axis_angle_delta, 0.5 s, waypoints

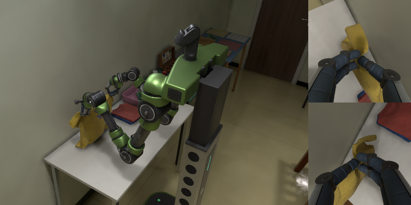R 596 -117 303, 43 0 -90, -74 -58 -35, 0, tips 0 -9 145, 12 4 146, -12 3 146. L 596 155 303, 43 0 -90, 76 -54 37, 0, tips 0 5 145, 12 -7 147, -12 -8 146. Base. Camera -407 1178 1328, 38 -74 -55, -86 -50 8

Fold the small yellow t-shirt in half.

right position: -6.0 0.0 -4.9; rotation: -0.28 0.80 0.53 2.7; gripper: 0.0; thumb: 0.0 2.3 -1.3; index: 0.0 -1.7 -0.9; middle: 0.0 -1.8 -1.0
left position: -6.0 0.1 -4.9; rotation: 0.32 0.74 -0.60 3.1; thumb: 0.0 -2.3 -1.3; index: 0.0 2.0 -1.0; middle: 0.0 1.8 -0.9
base: 0.0 0.0 0.0
